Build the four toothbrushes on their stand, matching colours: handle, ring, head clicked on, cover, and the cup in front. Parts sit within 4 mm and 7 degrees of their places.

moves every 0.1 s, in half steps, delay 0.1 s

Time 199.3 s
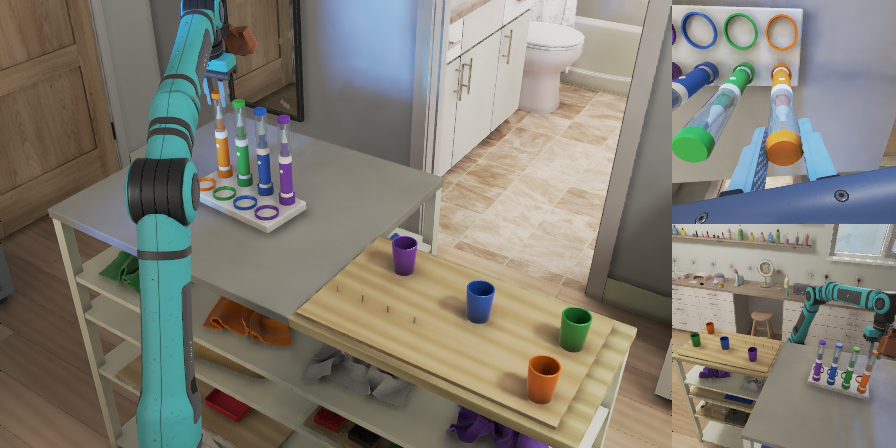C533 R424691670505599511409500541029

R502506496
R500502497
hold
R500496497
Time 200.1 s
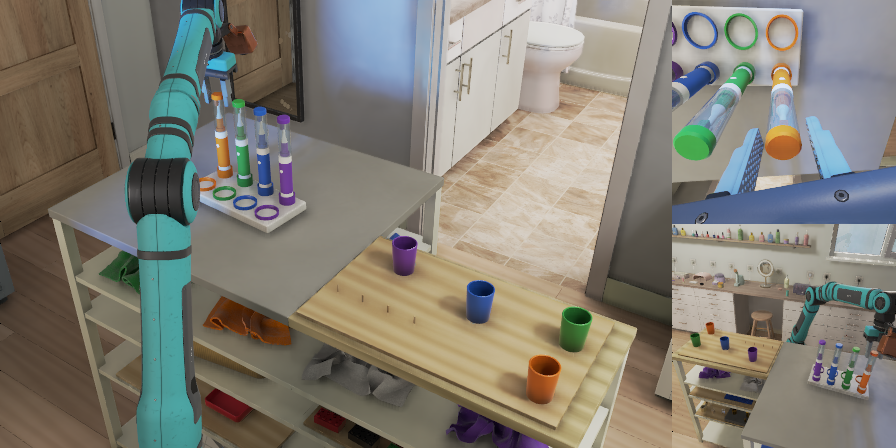C533 R424690670505599511409500541043

R536414434504508499500
R553430409506510498500
R568458390507514496500
R579482383507514496529
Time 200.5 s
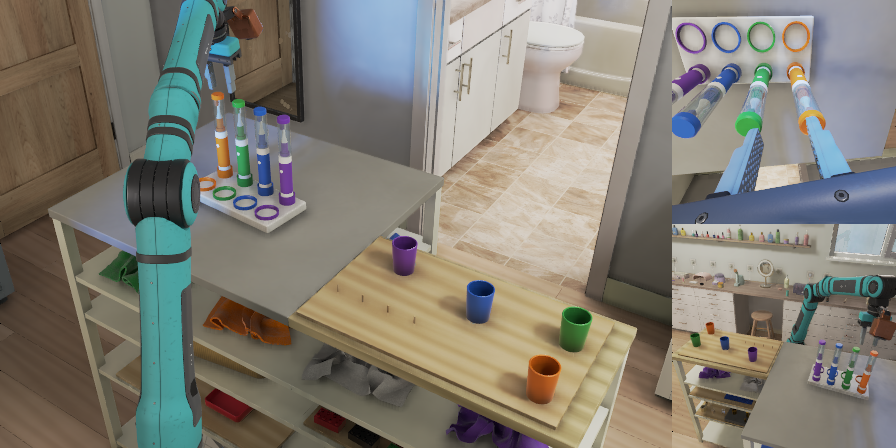C533 R430677660506599513411500545043

R586502385507514496500
R591516389506514495500
R595526393508514493500
R598530396508514493500
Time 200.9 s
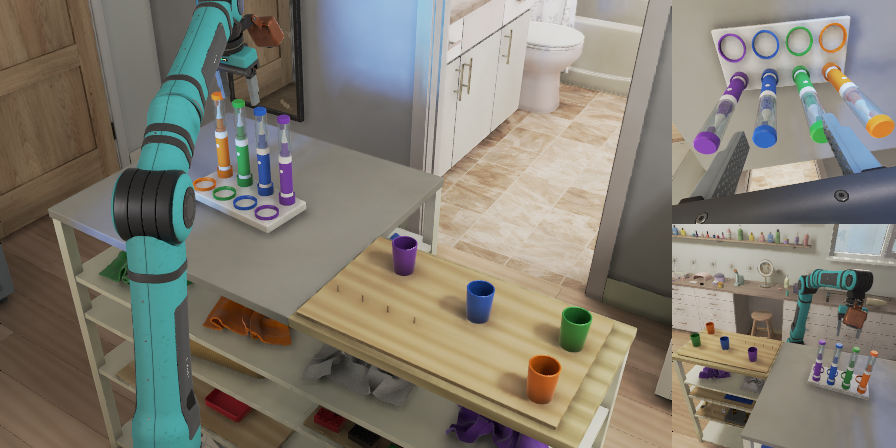C533 R444678642509598516414500552072

R603534399508514493500
R604538404506514495500
R607544407506514495500
R608546411506514495500
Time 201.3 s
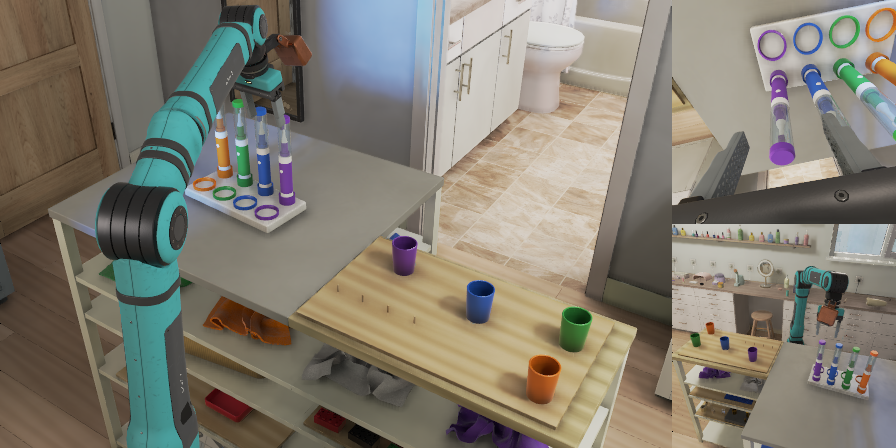C533 R460684627514597519419500558072

R609546412508514493500
R609546415508514493500
R611548417508514493500
R612550418505514493500
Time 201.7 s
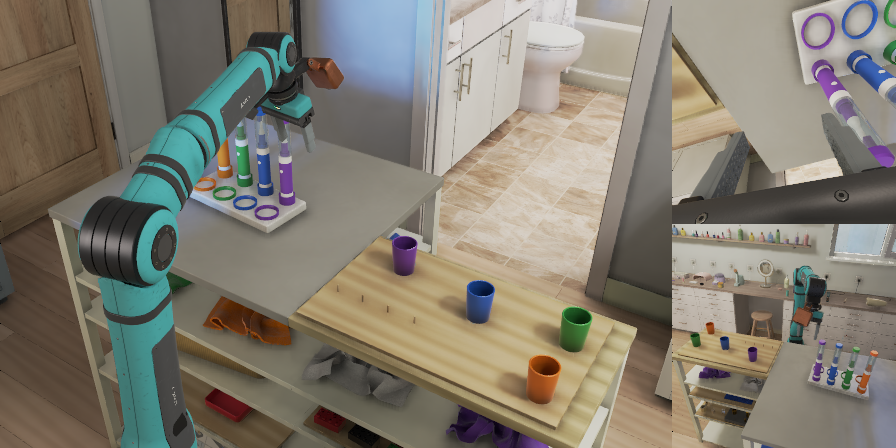C533 R477692613518596522423500564072

R613550420505514493500
R612550421505514493500
R612550421506514492500
R610552420506514492500
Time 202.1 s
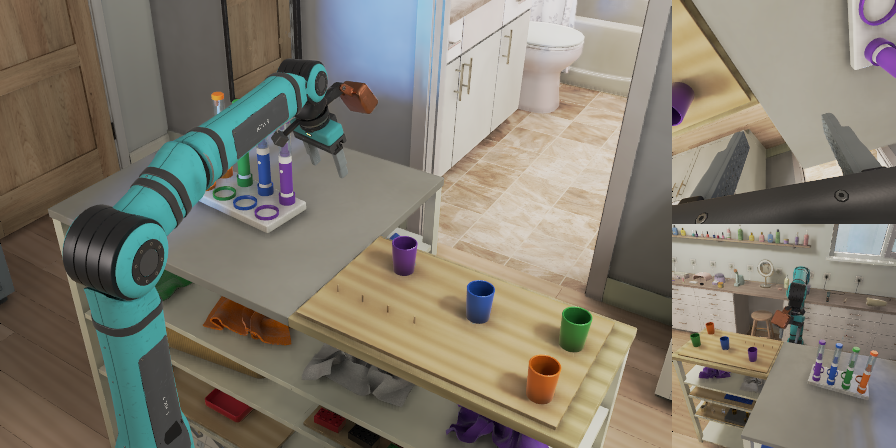C533 R496700601522595523428500570072

R610554420505514493500
R610554420505514493500
R607554419505514493500
R606556418505514493500
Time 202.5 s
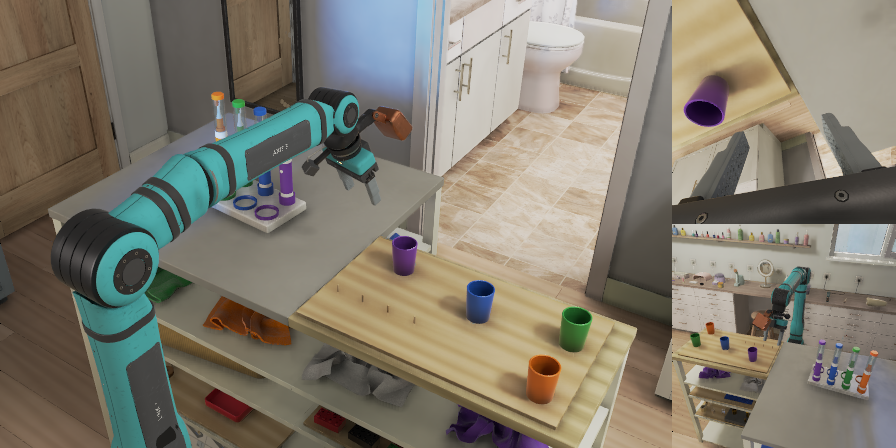C533 R515710586528593525435499576072

R600560420505514493500
R591560425503512492500
R571556441502510493500
R548546458
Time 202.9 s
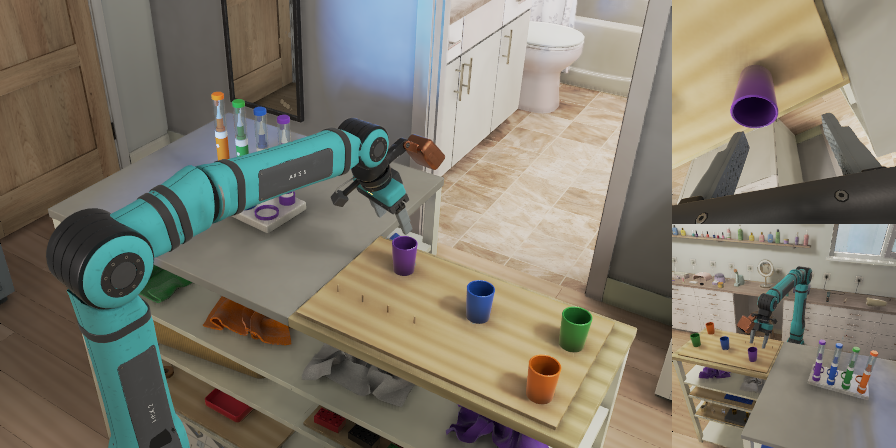C533 R529719576532591525440499580072

R526528478500504497500
hold
hold
hold
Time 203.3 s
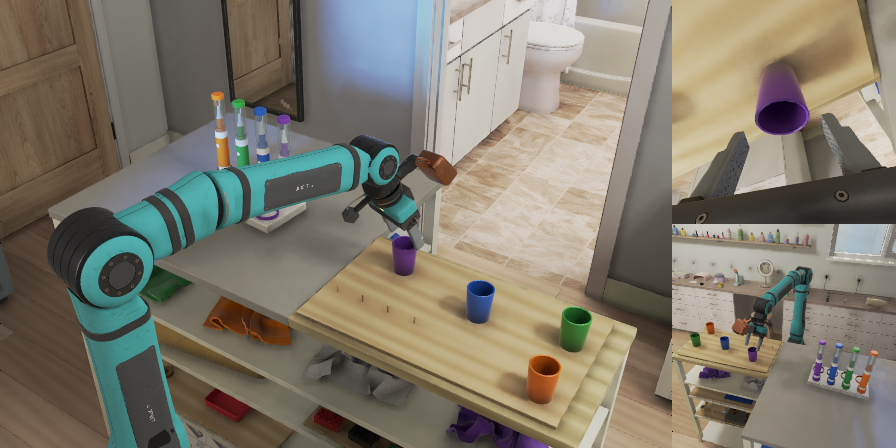C533 R534724572534591524442500581072

R499498498
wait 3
R497498500
hold
hold
R497516500502500499500
R496532498
R496536498
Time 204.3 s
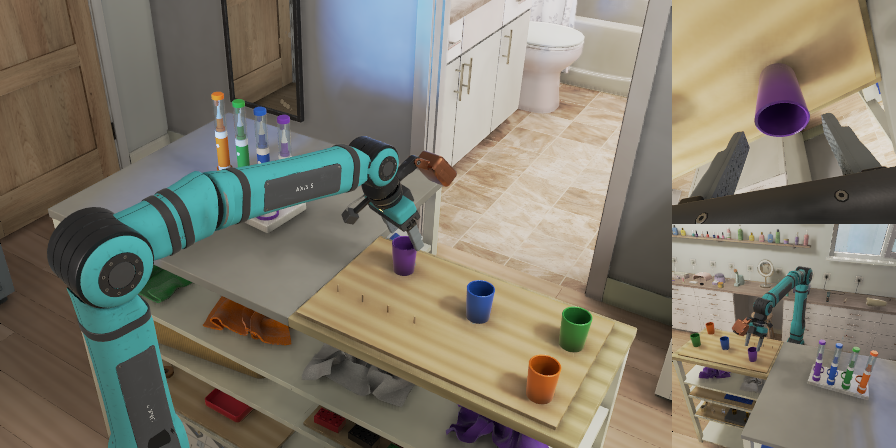C533 R534725572534591524442500581072

R497524500
R497510500
hold
hold
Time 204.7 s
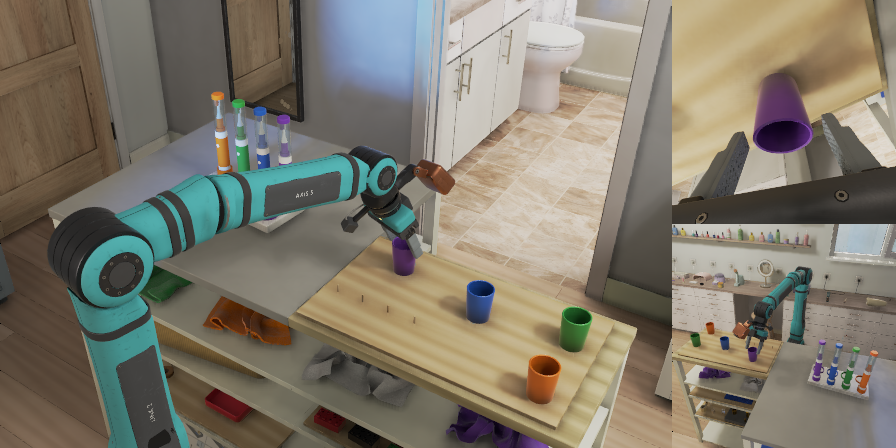C533 R533729572534591525442500581072

R499498498500500500476
hold
R499500498
hold
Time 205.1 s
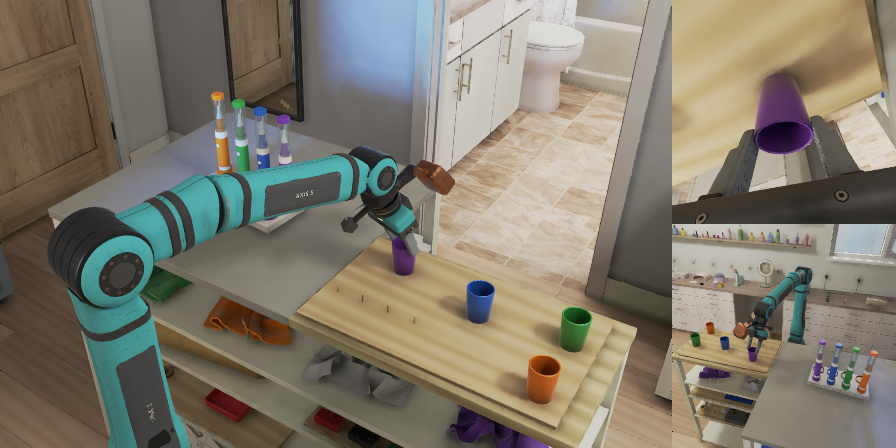C533 R533729572534591525442500581051

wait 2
R497484500
R490468504500502500500
R466448519500508500500
R437440537500514500500
R410446558500520500500
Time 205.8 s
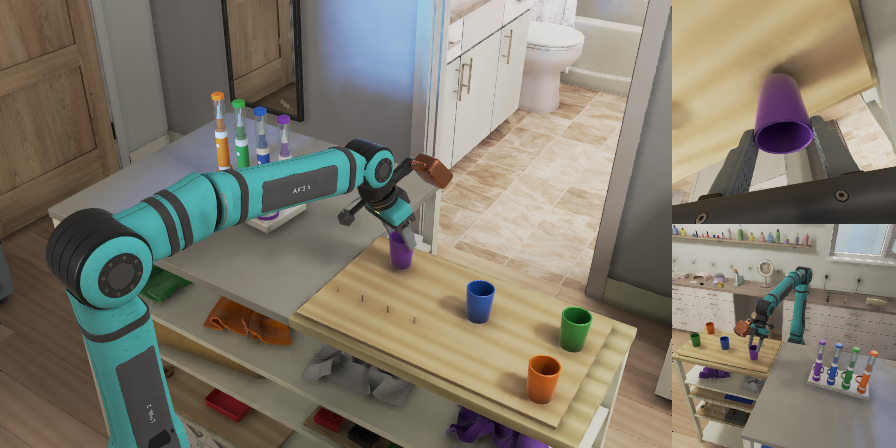C533 R531725573535591524443500582051

R392460568500524500500
R382472574500526500500
R379482577500528500500
R377488575501528502500
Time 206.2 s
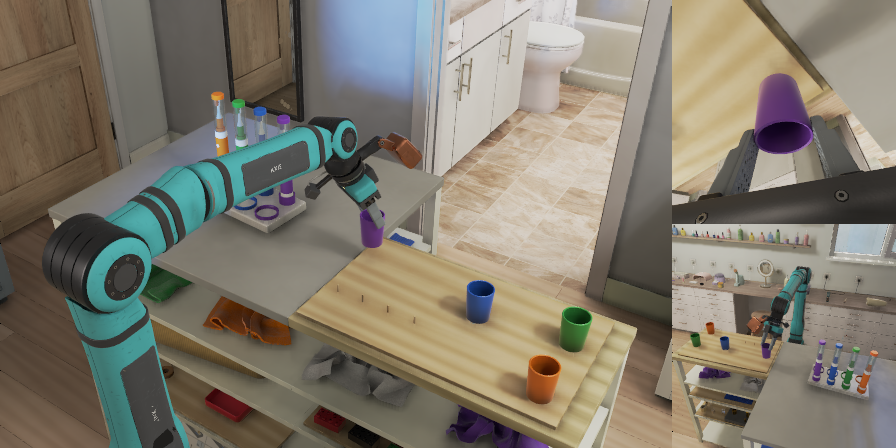C533 R514719584538591519455501589051

R376492577501528502500
R377492575501528502500
R377492578500528500500
R377494578500528500500
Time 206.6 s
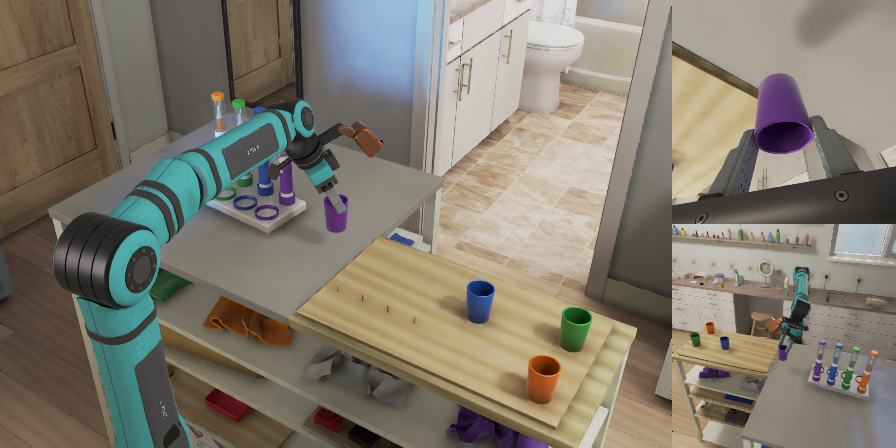C533 R495717597541590513470500595051

R376496577500528500500
R376498577501528502500
R377502575501528502500
R380508576500526503500
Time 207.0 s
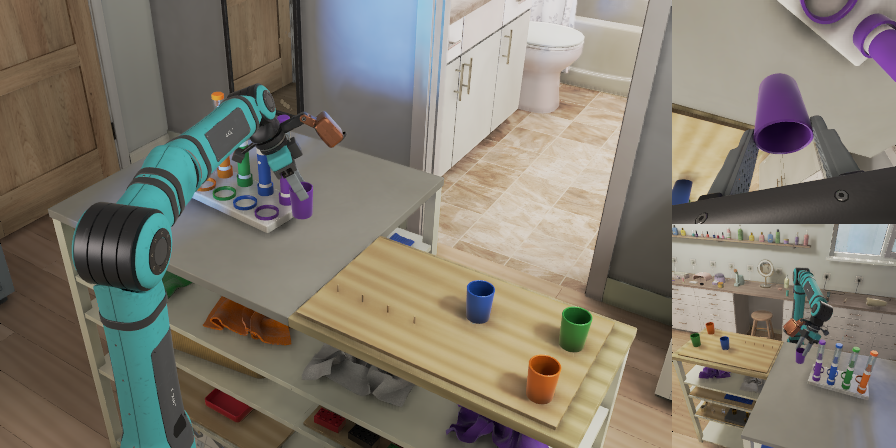C533 R475717609543590507485500599051

R388514569500524503500
R411522554498520501500
R439524537500514500500
R468520518
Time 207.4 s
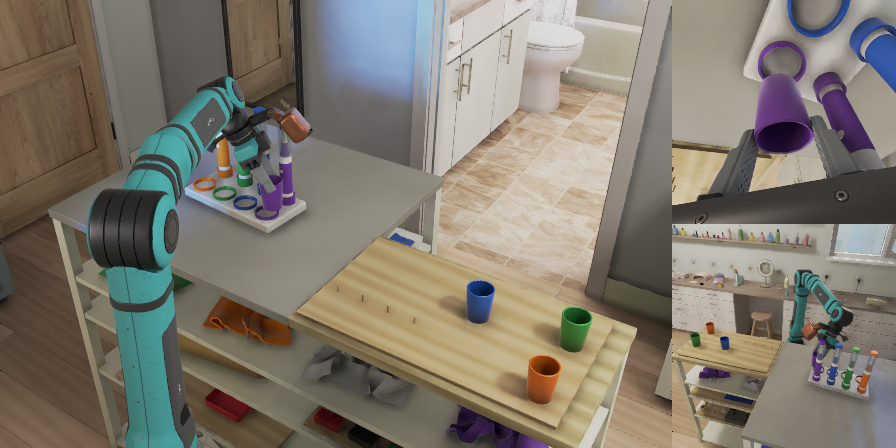C533 R457720621543590500499500600051

R485510508
hold
hold
hold
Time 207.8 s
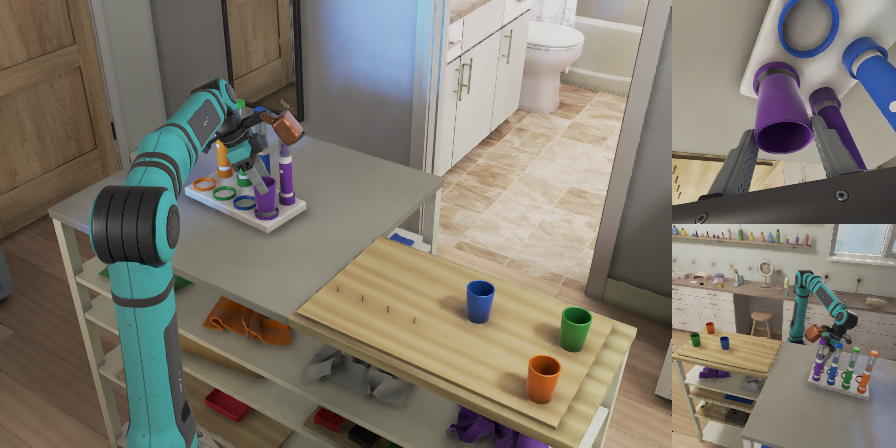C533 R455722622543590500500500600051

hold
hold
R502498496
R505498496
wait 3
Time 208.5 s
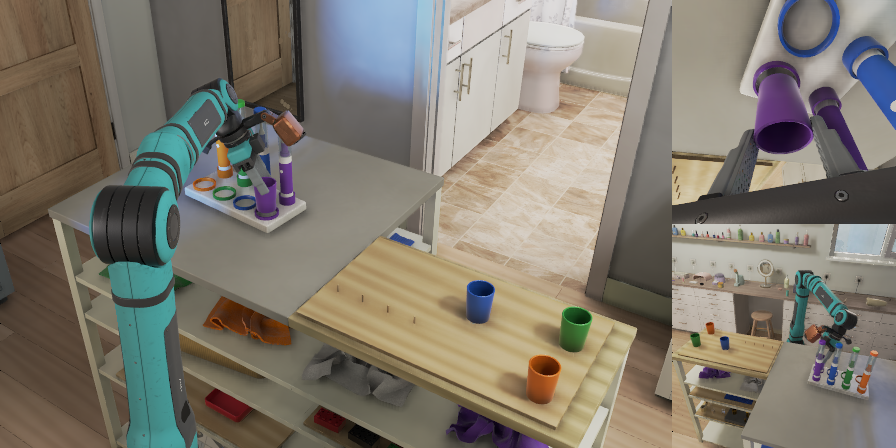C533 R456722622543590500500500600051

R500496497
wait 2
R500504497
R500510494
R500516494
R500516494501500502500
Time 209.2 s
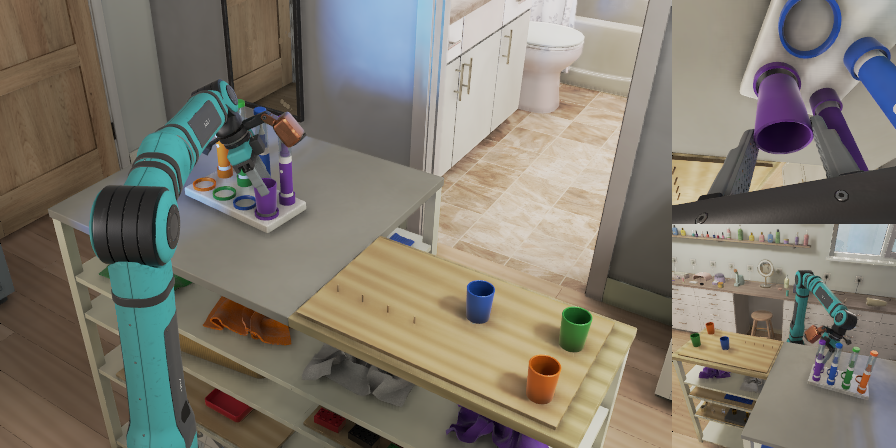C533 R456723622543590500500500600051

R500514497
R502510499
hold
hold
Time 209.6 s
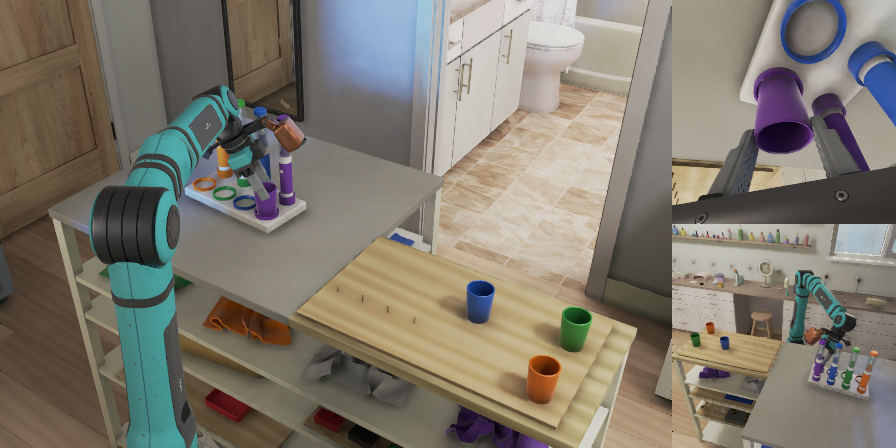C533 R456725622542591500500500600051

hold
R500498497500500500516
hold
hold
R500498497
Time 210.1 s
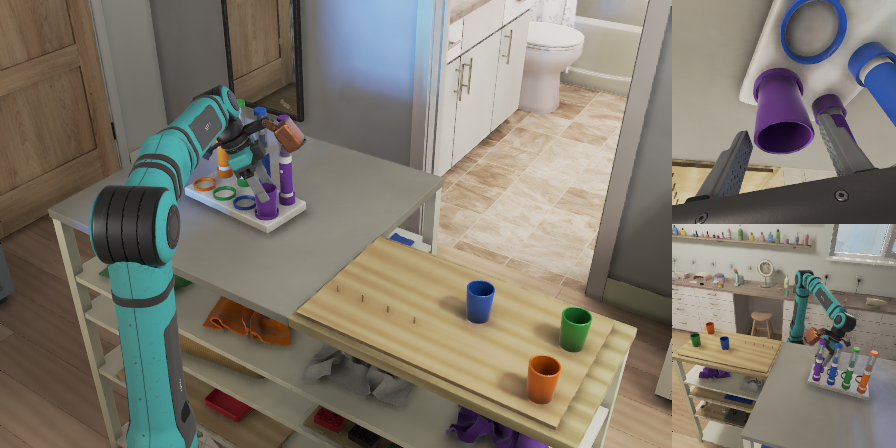C533 R456726622542591500500500600067

R500496497
R500484497
R505468493
R527458476500502500500
R553456457
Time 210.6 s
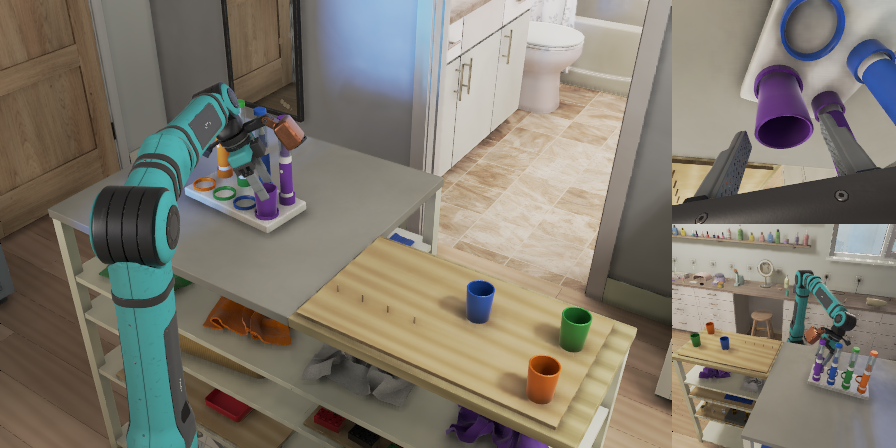C533 R456723621542591500500500600067

R581466435
R601476417500502500500
R611484408500504500500
R616490404500504500504
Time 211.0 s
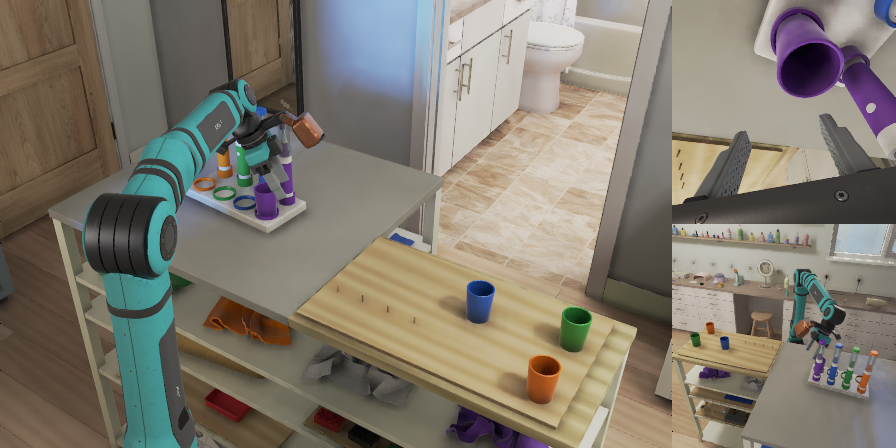C533 R469718612542591500501500600067

R617494403
R617496403499504498500
R617498403
R617498403500504497500
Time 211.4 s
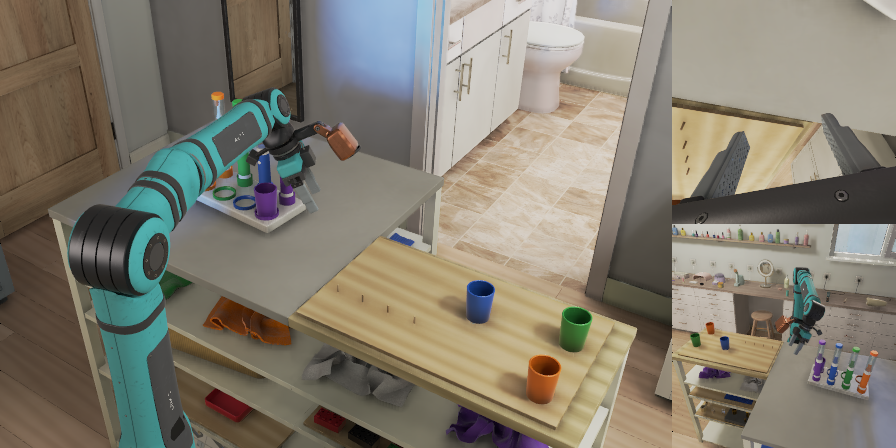C533 R487718597541591499503500600071

R617498403
R617498403502504499500
R618498405
R617498403499504498500
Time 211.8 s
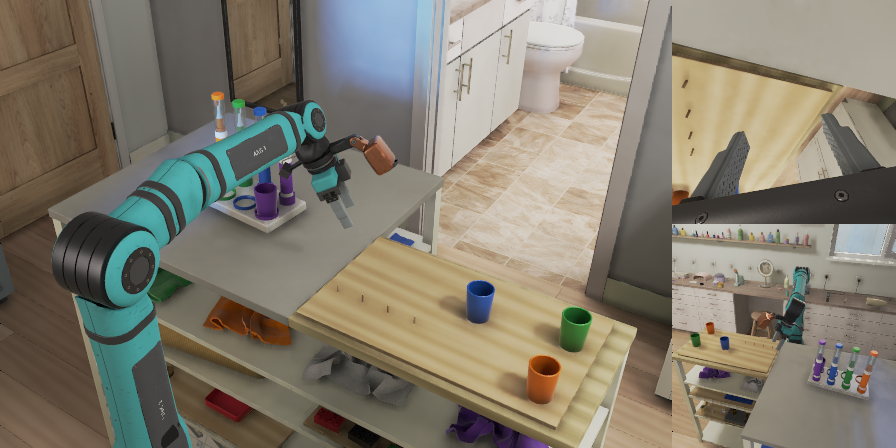C533 R506718581542591499505499600071

R618498405
R617498403499504498500
R618500405
R617500403499504498500
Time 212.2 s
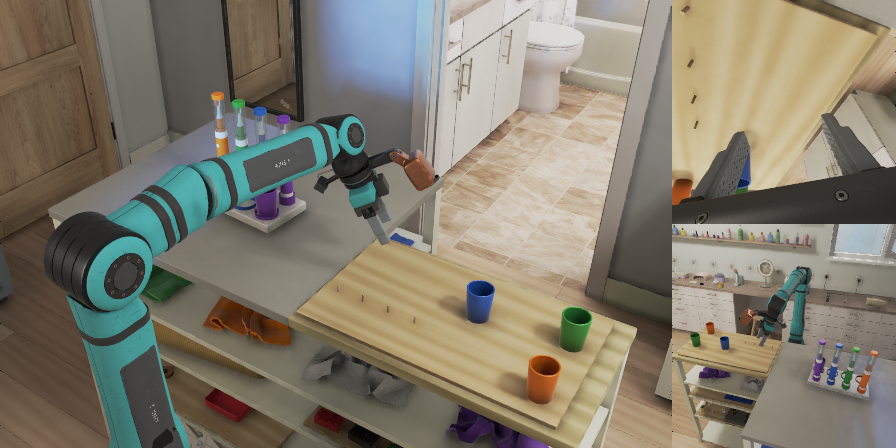C533 R525718566541591498507500600071

R620502403
R618502405499504498500
R618506405
R618508405500504497500
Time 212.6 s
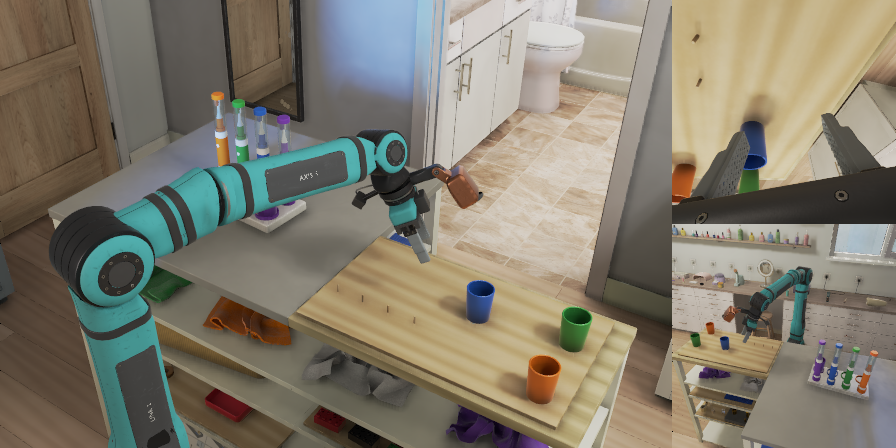C533 R544718551541591497508500600071

R614512406500504497500
R608516411
R585522431
R560524450499502498500
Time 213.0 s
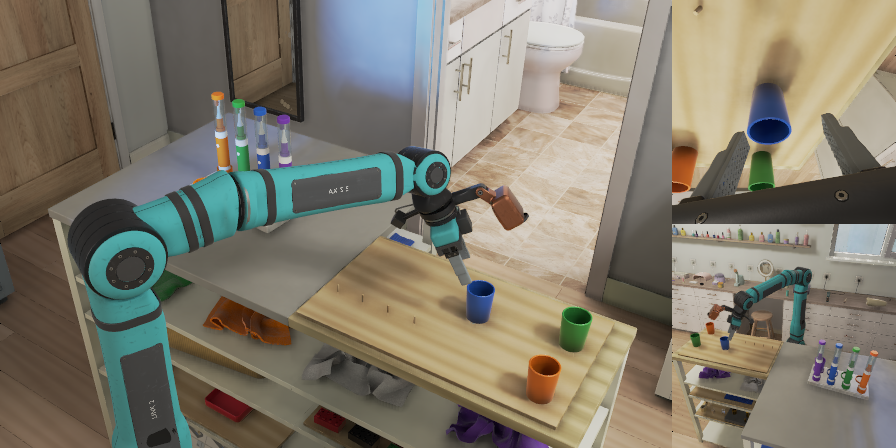C533 R562721537541591496510499599071

R532518472
hold
R503500495
hold
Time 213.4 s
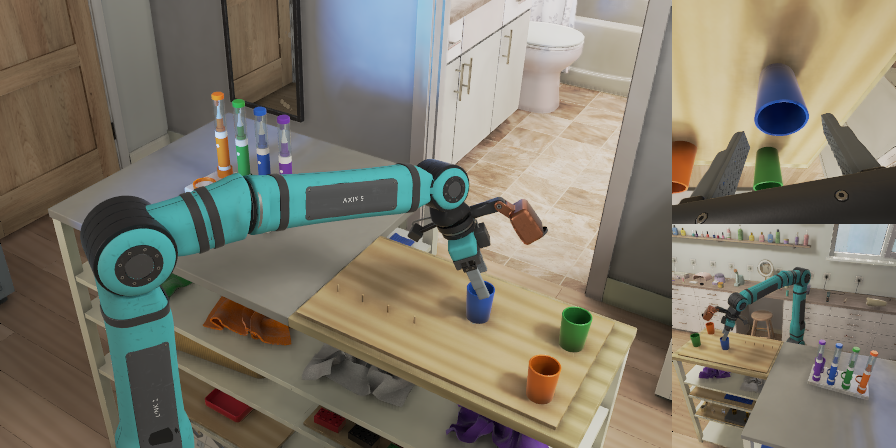C533 R568724532542591496511500599071

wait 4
R496498501
R494498502
hold
hold
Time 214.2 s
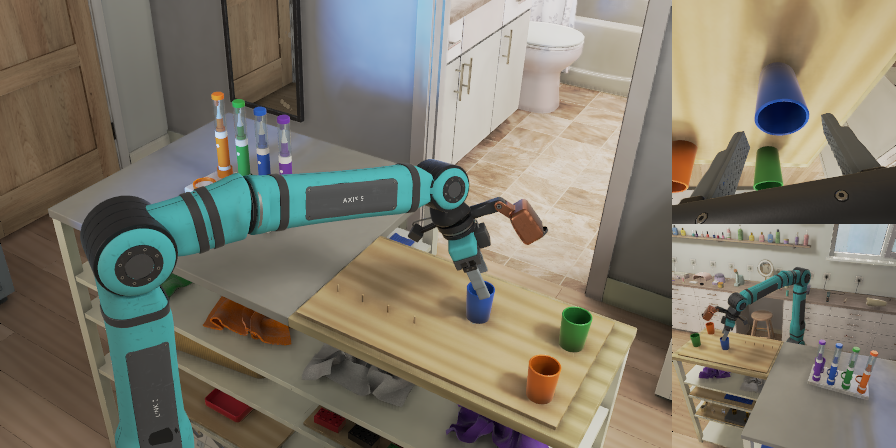C533 R568724532542591495511500599071

hold
R497516500
R496532498
R496536498
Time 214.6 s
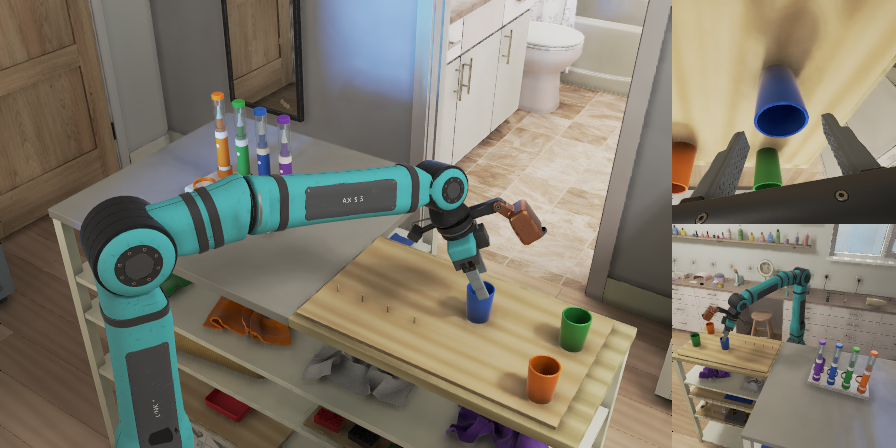C533 R568725533542591495511500599071

R496524498
hold
R499502498
hold
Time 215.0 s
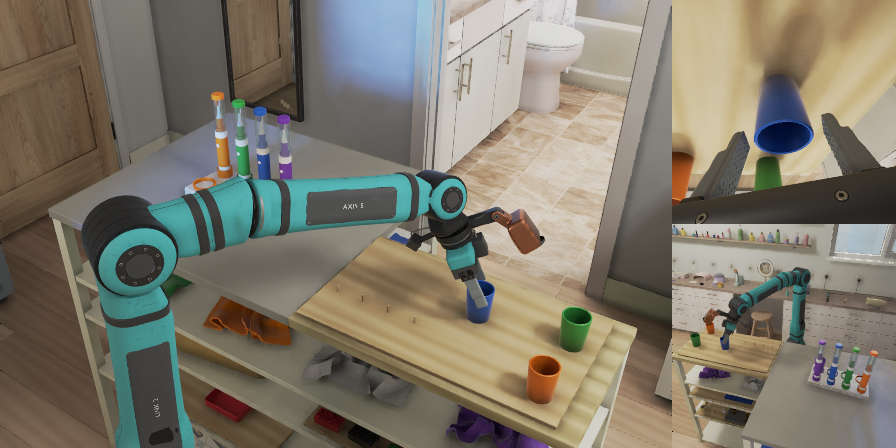C533 R567729532542591495511500599071

R499498498500500500477
R497498500
hold
hold
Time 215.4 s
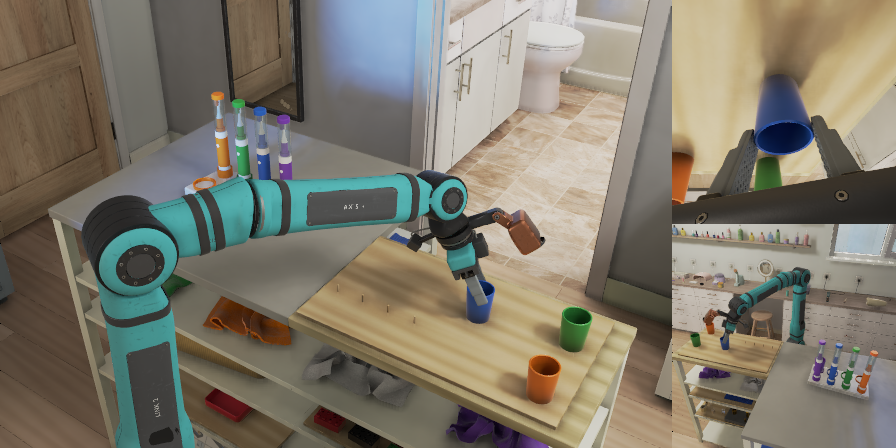C533 R568730532542591495511500599052

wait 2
R494484502
R485470508
R463452527500502500500
R437444547500504500500
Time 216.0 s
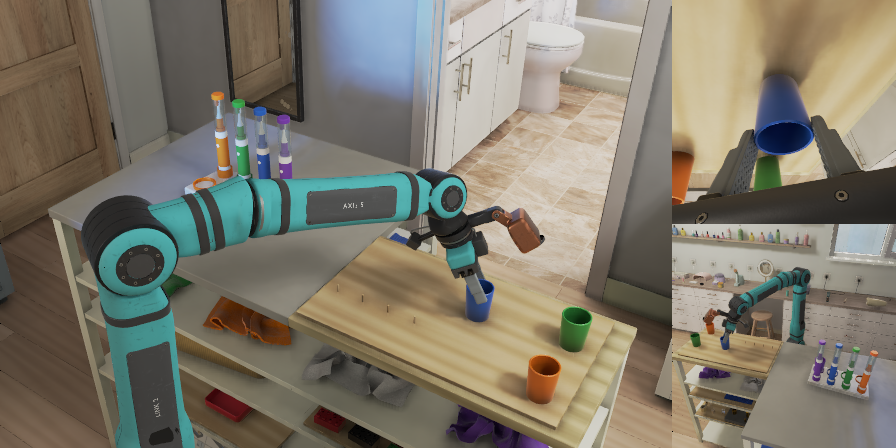C533 R567727533542591495511500599052

R412446566500506500500
R398452578500508500500
R389458583500508500500
R386462586500508500500
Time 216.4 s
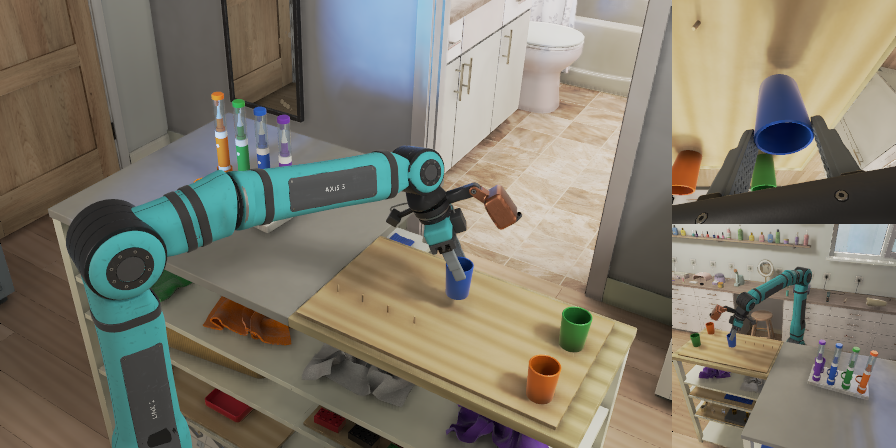C533 R554719544542591494514500599052

R388466587501508502500
R386468589501508502500
R386470589501508502500
R385472587501508502500
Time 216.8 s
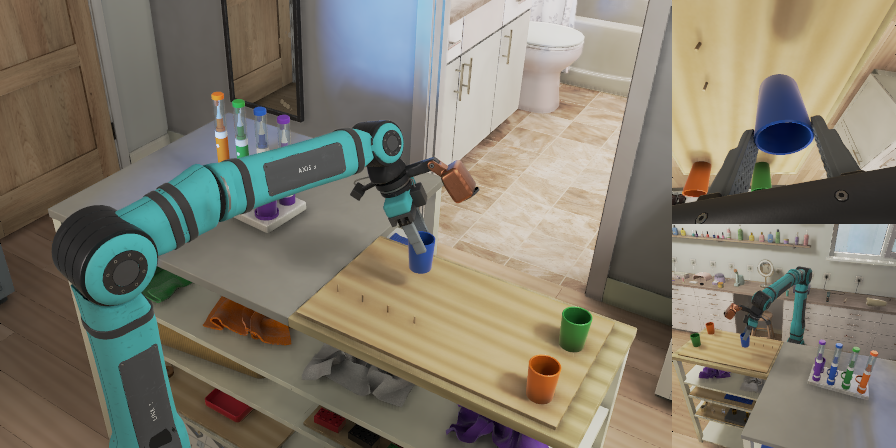C533 R538715556542590492518500598052

R385474587501508502500
R385476587501508502500
R385478590500508500500
R385478590500508500500
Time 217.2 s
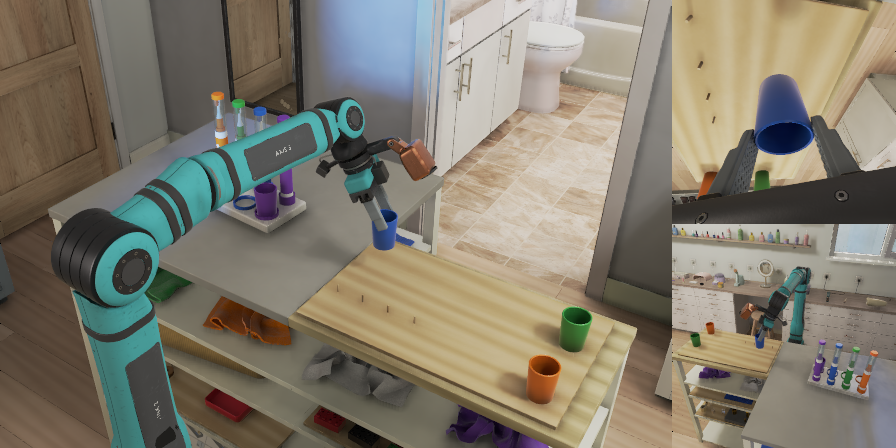C533 R520711570541591490523500597052

R385478590
R383478589501508502500
R383478589501508502500
R386478589500508503500
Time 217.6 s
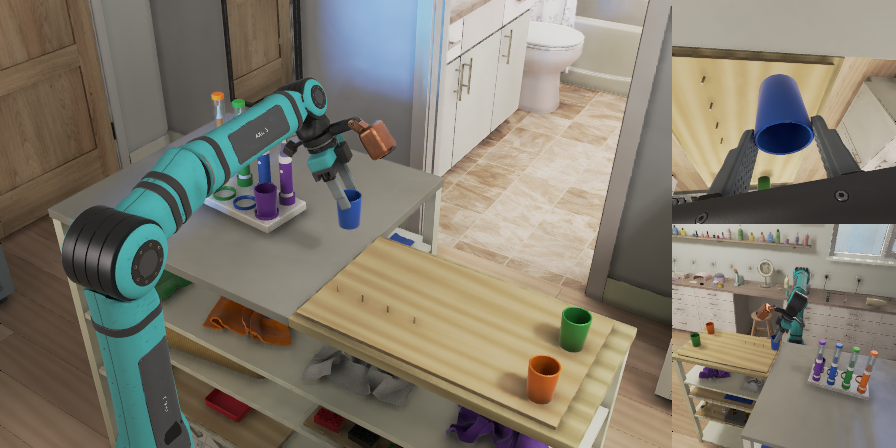C533 R502707584542590489527500596052

R386478589500508503500
R386480589500508503500
R385480590501508502500
R385478590501508502500
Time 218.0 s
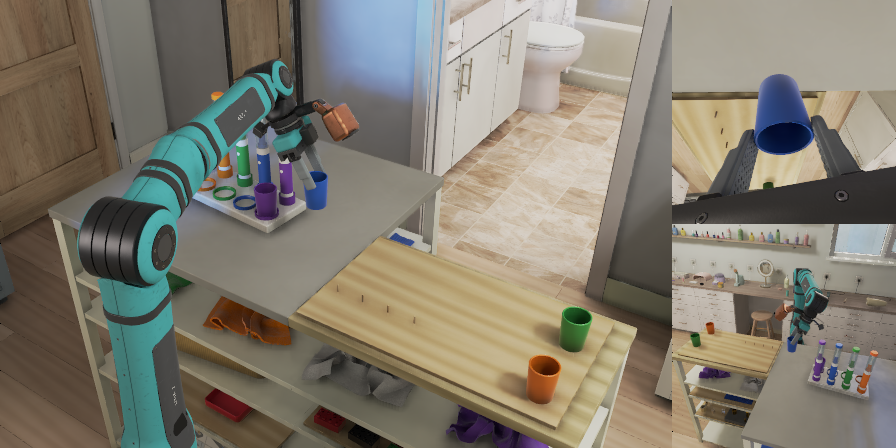C533 R484704599541590487531500595052

R385478590501508502500
R386482589498508501500
R386490589498508501500
R386502589498508501500
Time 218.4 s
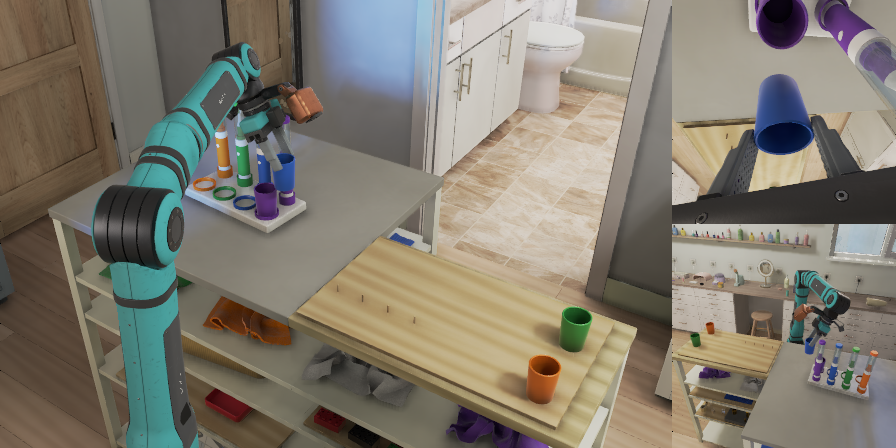C533 R466701613540590485536500593052

R392526583501508502500
R401554576501506502500
R424582559
R446602542501504502500
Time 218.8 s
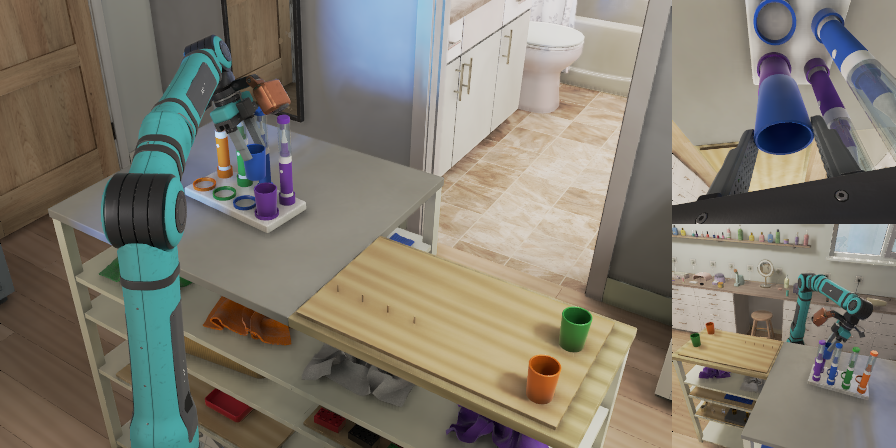C533 R448703627539590483540500592052

R469594522
R485572510
R496542501
hold
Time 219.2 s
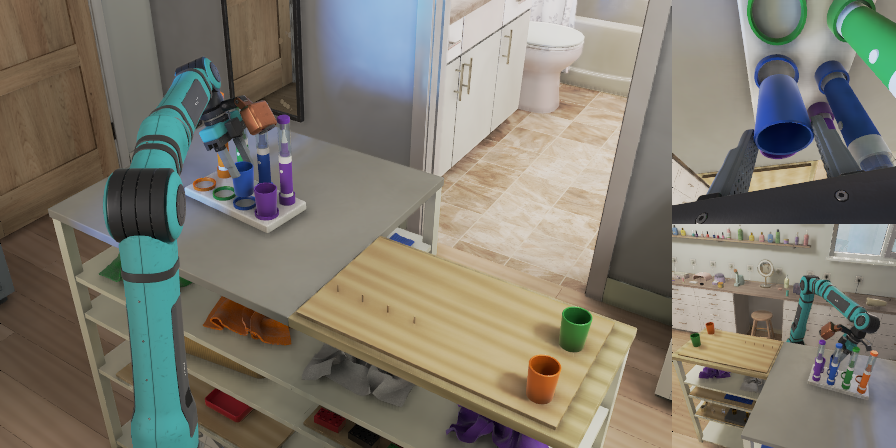C533 R441720633539591483541500591052

R500506497
hold
hold
hold
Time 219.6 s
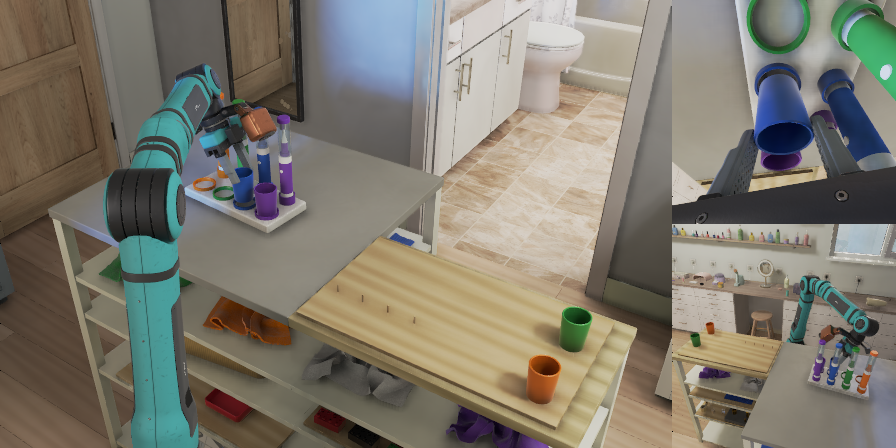C533 R441722633538591483541500591052

hold
hold
R505496496
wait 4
R502504496
R502512496
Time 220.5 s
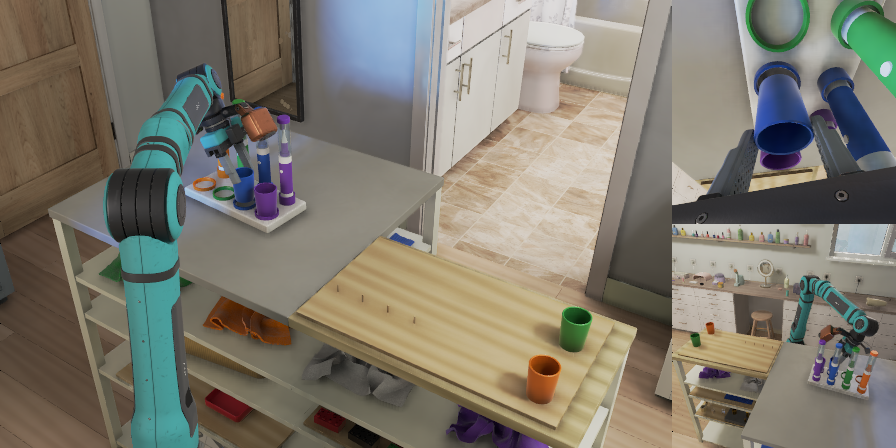C533 R442721633538591483541500591052

R502518496
R500518497
R500516497
R500510497
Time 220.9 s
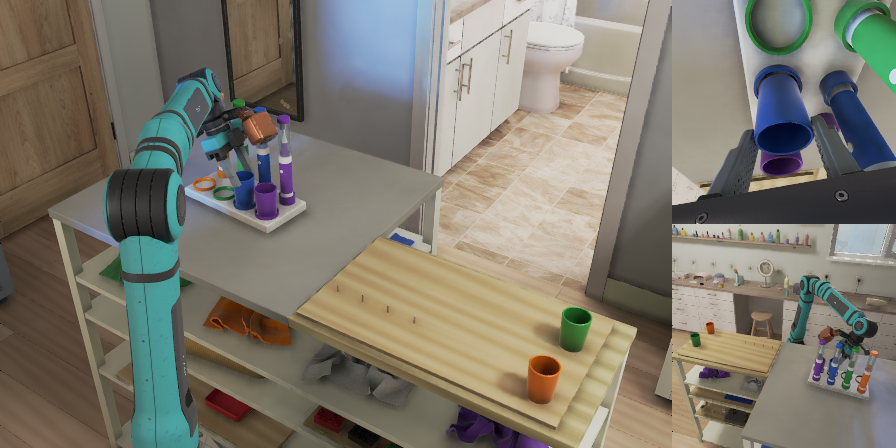C533 R442724632538591483541500591052

R500506497
hold
hold
R500500497500500500516
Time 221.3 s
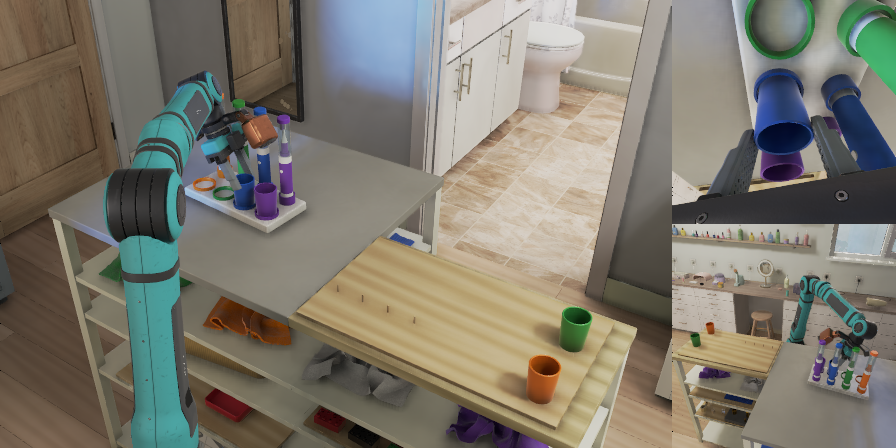C533 R442726632539591483541500591052

hold
hold
hold
R500494497
R502480496
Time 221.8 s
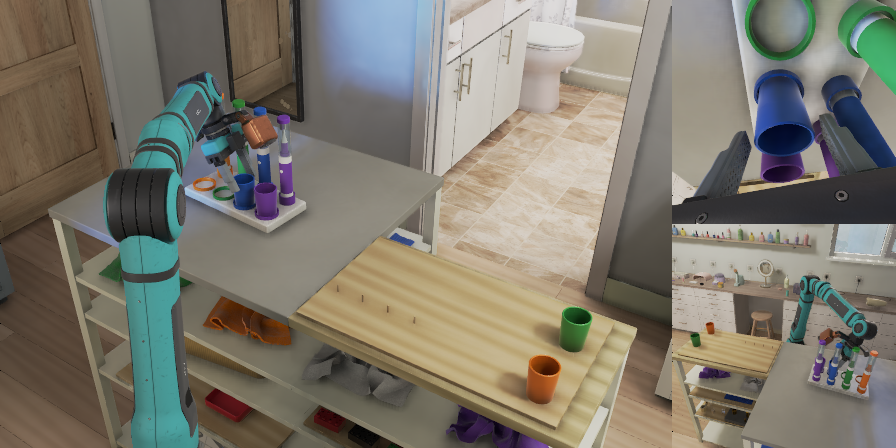C533 R441726632539591483541500591068

R506466492
R523456469
R545454445
R569460415
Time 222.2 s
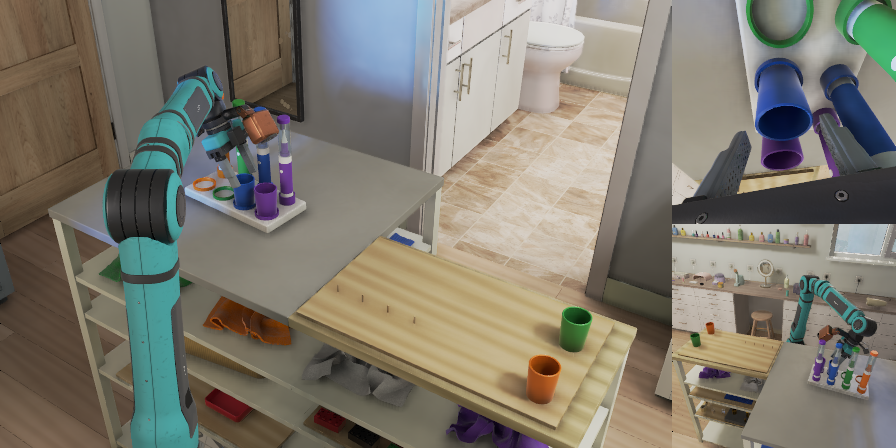C533 R443721630539591483541500591068

R588468400
R599478392
R604484391499500498504
R608490392
